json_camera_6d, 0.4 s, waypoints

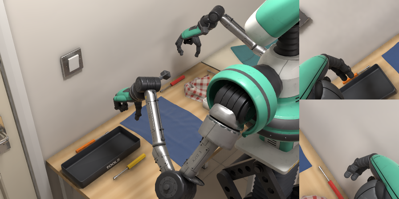R 169 -201 1888, 3 78 62, -93 -21 30, 51, tips 15 13 124, 24 77 125, 6 81 125, -10 40 67, -21 39 60. L -69 45 1559, -1 76 65, 70 47 -54, 51, tips 15 -13 124, 24 -77 125, 6 -81 125, -10 -40 67, -21 -39 60. Base. Camera 1227, -3 -78 -62
{"right": {"position": [0.169, -0.201, 1.888], "rotation": [-0.365, 0.586, -0.723, -0.930, -0.206, 0.303], "gripper": 0.051, "thumb": [0.015, 0.013, 0.124], "index": [0.024, 0.077, 0.125], "middle": [0.006, 0.081, 0.125], "ring": [-0.010, 0.040, 0.067], "little": [-0.021, 0.039, 0.060]}, "left": {"position": [-0.069, 0.045, 1.559], "rotation": [0.711, -0.453, 0.538, 0.703, 0.467, -0.536], "gripper": 0.051, "thumb": [0.015, -0.013, 0.124], "index": [0.024, -0.077, 0.125], "middle": [0.006, -0.081, 0.125], "ring": [-0.010, -0.040, 0.067], "little": [-0.021, -0.039, 0.060]}, "base": [0.000, 0.000, 0.000]}

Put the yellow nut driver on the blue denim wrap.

{"right": {"position": [0.225, -0.189, 1.930], "rotation": [0.010, 0.620, -0.784, -1.000, 0.026, 0.008], "gripper": 0.037, "thumb": [0.015, 0.022, 0.124], "index": [0.024, 0.072, 0.125], "middle": [0.006, 0.072, 0.125], "ring": [-0.011, 0.040, 0.066], "little": [-0.021, 0.038, 0.060]}, "left": {"position": [-0.070, 0.100, 1.581], "rotation": [0.704, -0.459, 0.541, 0.708, 0.512, -0.486], "gripper": 0.036, "thumb": [0.015, -0.022, 0.124], "index": [0.024, -0.072, 0.125], "middle": [0.006, -0.072, 0.125], "ring": [-0.010, -0.040, 0.066], "little": [-0.021, -0.039, 0.060]}, "base": [0.000, 0.000, 0.000]}
